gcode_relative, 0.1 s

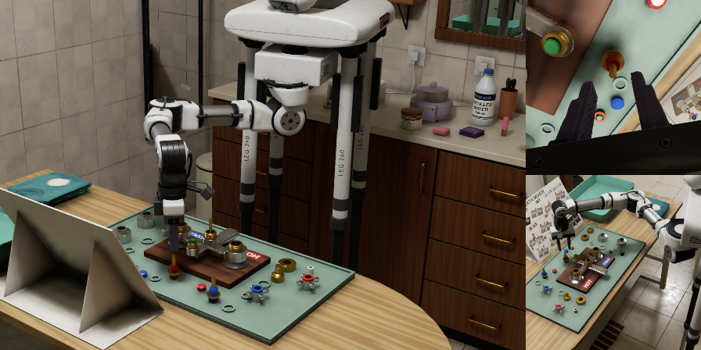R 796 -86 112, 1 1 -100, 87 48 1, 36. Base. Camera 2271 661 935, -88 -31 -36, -35 94 3

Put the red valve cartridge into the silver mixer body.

G91 G1 X0.0 Y0.0 Z-12.2
